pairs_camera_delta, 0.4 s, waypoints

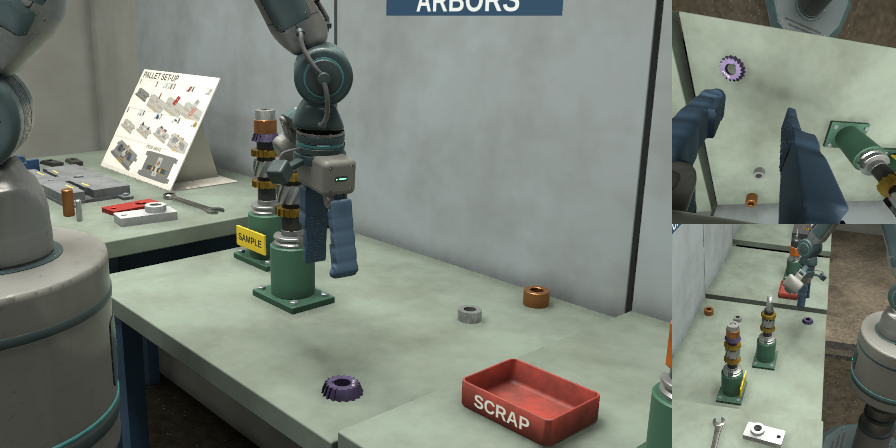R -27 42 1081, -4 94 33, -48 -31 82, 69. Base. Camera 473, 0 -97 -26

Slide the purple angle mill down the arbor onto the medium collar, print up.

position x=+19 y=+127 z=-47 rotation rx=-0.3 ry=+0.5 rz=+0.4 | base forward=+0 left=+0 turn_left=+0.0
